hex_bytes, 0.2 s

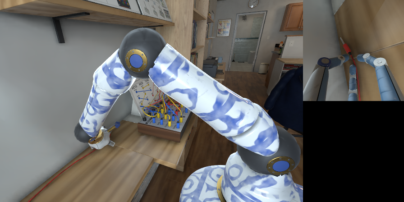R -243 441 573, -9 70 70, 9 71 -70, 25, tips 0 -22 146, 17 9 146, -19 8 146. Base. Camera 459, -2 39 92, 100 4 0

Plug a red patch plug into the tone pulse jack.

8487E178580881982CCD780080080080981380080780F809800800800
